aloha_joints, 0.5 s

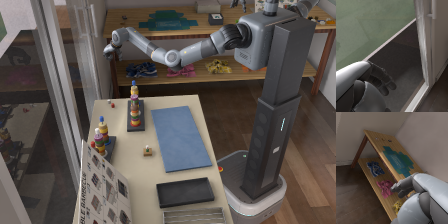R joints 50 92 -32 109 -98 71 -146, 542 -269 393, 0 0 -100, 100 0 0, 96, tips 17 -13 122, 29 106 123, 6 107 125, -18 107 121. L joints 32 52 0 63 46 -66 29, 659 585 221, 11 -26 -96, -81 -58 6, 50, tips 17 -13 123, 27 -80 125, 6 -80 124, -13 -40 66. Torso joints 734. Base. Camera -999 1252 1121, 68 -43 -60, -54 -84 -1
[0.553, 0.914, -0.001, 1.102, 0.801, -1.158, 0.514, 0.52, 0.017, -0.013, 0.123, 0.027, -0.080, 0.125, 0.006, -0.080, 0.124, -0.013, -0.040, 0.066, 0.873, 1.605, -0.552, 1.904, -1.711, 1.246, -2.544, 1.00, 0.017, -0.013, 0.122, 0.029, 0.106, 0.123, 0.006, 0.107, 0.125, -0.018, 0.107, 0.121, 0.734, 0.000, 0.000, 0.000]

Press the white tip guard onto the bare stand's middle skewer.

[0.307, 1.137, 0.159, 1.216, 0.858, -1.201, 0.255, 0.52, 0.017, -0.014, 0.123, 0.026, -0.080, 0.125, 0.006, -0.080, 0.124, -0.013, -0.041, 0.066, 0.874, 1.603, -0.553, 1.902, -1.713, 1.248, -2.544, 1.00, 0.017, -0.013, 0.122, 0.029, 0.106, 0.124, 0.006, 0.107, 0.125, -0.018, 0.107, 0.121, 0.734, 0.000, 0.000, -0.001]
